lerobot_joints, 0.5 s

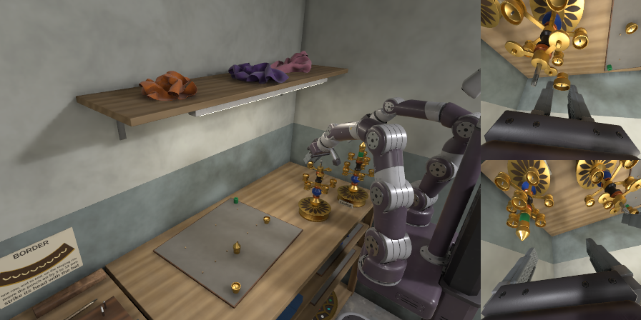R joints 15 -19 -7 121 1 47 -1, 372 -271 378, 59 -15 -79, 25 97 0, 94. L joints -35 14 1 98 -13 32 19, 490 -82 287, 55 -25 -80, 42 91 1, 30. Torso joints 594. Base. Camera -61 1011 843, 60 -67 -43, -74 -67 2
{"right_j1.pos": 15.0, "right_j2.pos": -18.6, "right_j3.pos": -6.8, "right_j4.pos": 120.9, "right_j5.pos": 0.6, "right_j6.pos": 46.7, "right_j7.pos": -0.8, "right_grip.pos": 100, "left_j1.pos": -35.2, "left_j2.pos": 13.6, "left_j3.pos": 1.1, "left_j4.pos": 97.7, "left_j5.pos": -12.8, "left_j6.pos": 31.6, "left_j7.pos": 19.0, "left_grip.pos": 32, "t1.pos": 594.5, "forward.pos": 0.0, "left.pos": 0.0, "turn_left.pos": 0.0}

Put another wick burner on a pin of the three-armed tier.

{"right_j1.pos": 15.1, "right_j2.pos": -18.6, "right_j3.pos": -6.8, "right_j4.pos": 120.9, "right_j5.pos": 0.8, "right_j6.pos": 46.7, "right_j7.pos": -1.0, "right_grip.pos": 100, "left_j1.pos": -37.6, "left_j2.pos": 17.1, "left_j3.pos": 0.4, "left_j4.pos": 93.2, "left_j5.pos": -12.3, "left_j6.pos": 33.1, "left_j7.pos": 18.8, "left_grip.pos": 0, "t1.pos": 594.5, "forward.pos": 0.0, "left.pos": 0.0, "turn_left.pos": 0.0}
